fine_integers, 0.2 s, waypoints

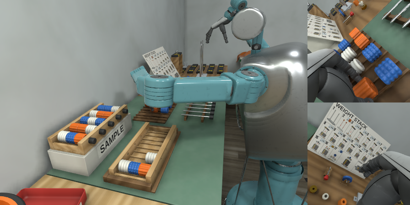R 440 -282 317, 0 0 -100, 100 0 0, 96, tips 15 -12 123, 21 106 124, 4 106 125. L 578 196 41, 0 -1 -100, -30 96 -1, 21, tips 15 -22 124, 15 -72 126, 6 -43 74. Base. Camera -11 939 447, 58 -73 -37, -80 -60 -7
44015,-28171,31657,22214,22207,7,9600,1503,-1202,12307,2122,10564,12425,404,10632,12533,57797,19581,4056,4694,-31043,95,2073,1514,-2177,12448,1493,-7162,12612,605,-4340,7380,0,0,0

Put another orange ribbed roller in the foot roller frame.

44020,-28154,31659,22217,22202,7,9600,1500,-1198,12309,2123,10560,12426,403,10630,12534,57783,19624,4012,4690,-31037,79,1618,1514,-2620,12450,1498,-7062,12502,625,-4353,7387,-3,6,1
